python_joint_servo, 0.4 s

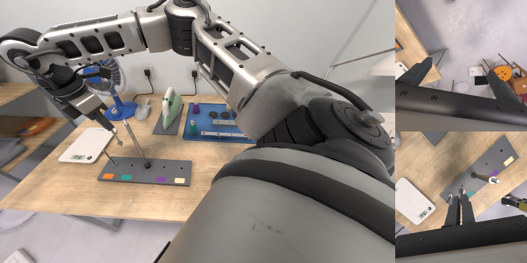R joints 108 22 -106 83 -78 92 142, 493 -120 249, 1 -18 -98, -99 -11 1, 6. L joints -18 128 29 93 126 -94 20, 400 367 396, 0 0 -100, 0 100 0, 110. Torso joints 446. Base. Head -51 45. Camera 91 -63 521, 44 -55 -71, -78 -63 0
right.servo_j([1.883, 0.387, -1.846, 1.453, -1.369, 1.600, 2.475])
right.gripper.move(0.006)
left.servo_j([-0.316, 2.231, 0.514, 1.631, 2.200, -1.635, 0.356])
left.gripper.move(0.110)
torso.move(0.446)
base.move(0.000, 0.000, 0.000)
head.move(-0.889, 0.787)

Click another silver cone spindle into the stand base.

right.servo_j([1.714, 0.345, -1.919, 1.428, -1.491, 1.442, 2.528])
right.gripper.move(0.000)
left.servo_j([-0.316, 2.230, 0.514, 1.630, 2.201, -1.635, 0.356])
